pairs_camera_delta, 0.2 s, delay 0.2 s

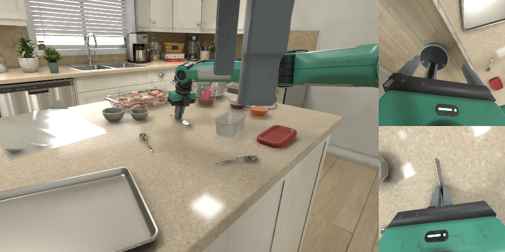R -49 -43 1055, -18 81 55, 85 -16 51, 8. L 38 -45 196, -2 94 35, -2 -35 94, 110. Camera 351, 3 -94 -35

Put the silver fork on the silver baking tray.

R: position x=-1 y=-18 z=-12 grip=-8 | L: rotation rx=+0.1 ry=+0.0 rz=+0.0
